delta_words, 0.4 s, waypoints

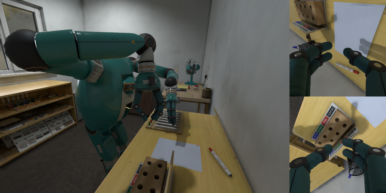R 19 190 405, 8 98 -20, 93 0 36, 17, tips 0 -18 145, 12 17 147, -12 17 147. L 143 302 590, -5 70 -71, 29 69 66, 20, tips 0 19 145, 12 -18 146, -12 -18 146. Base. Camera 428, 0 28 96, 100 -1 0

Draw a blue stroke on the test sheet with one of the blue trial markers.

R right 0 open 1t500500500i500500500m500500500 L left 5 down 35 away 69 tipaway 26 tipright 1 open 1t500500500i500500500m500500500
